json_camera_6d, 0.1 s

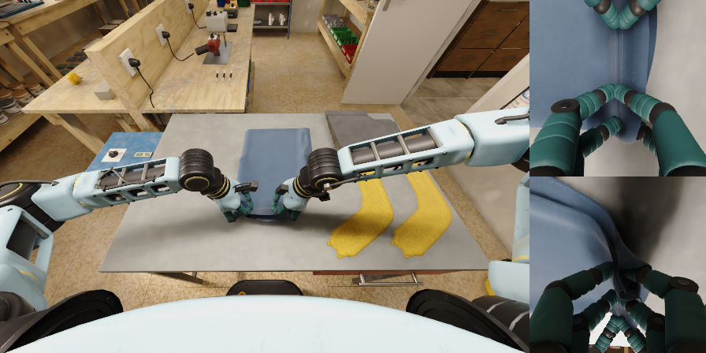R 47 93 538, -34 49 81, -2 85 -52, 3, tips 19 -8 128, 19 11 128, -19 5 133, -19 -5 133. L -62 93 537, 34 48 81, 3 85 -52, 0, tips 19 2 132, 19 -8 133, -19 -2 126, -19 16 128. Base. Head 0 55. Camera 662, 0 -57 -82
{"right": {"position": [0.047, 0.093, 0.538], "rotation": [0.941, 0.193, 0.278, -0.021, 0.853, -0.522], "gripper": 0.003, "thumb": [0.019, -0.008, 0.128], "index": [0.019, 0.011, 0.128], "middle": [-0.019, 0.005, 0.133], "ring": [-0.019, -0.005, 0.133]}, "left": {"position": [-0.062, 0.093, 0.537], "rotation": [0.940, -0.197, -0.278, 0.025, 0.854, -0.520], "gripper": 0.000, "thumb": [0.019, 0.002, 0.132], "index": [0.019, -0.008, 0.133], "middle": [-0.019, -0.002, 0.126], "ring": [-0.019, 0.016, 0.128]}, "base": [0.000, 0.000, 0.000], "head": [-0.001, 0.959]}

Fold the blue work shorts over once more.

{"right": {"position": [0.047, 0.089, 0.536], "rotation": [0.941, 0.193, 0.278, -0.021, 0.853, -0.522], "gripper": 0.000, "thumb": [0.019, -0.002, 0.125], "index": [0.019, 0.001, 0.124], "middle": [-0.019, -0.021, 0.118], "ring": [-0.019, 0.020, 0.118]}, "left": {"position": [-0.062, 0.090, 0.535], "rotation": [0.940, -0.197, -0.278, 0.025, 0.854, -0.519], "gripper": 0.000, "thumb": [0.019, -0.014, 0.123], "index": [0.019, 0.018, 0.119], "middle": [-0.019, 0.003, 0.124], "ring": [-0.019, 0.010, 0.126]}, "base": [0.000, 0.000, 0.000], "head": [-0.001, 0.958]}
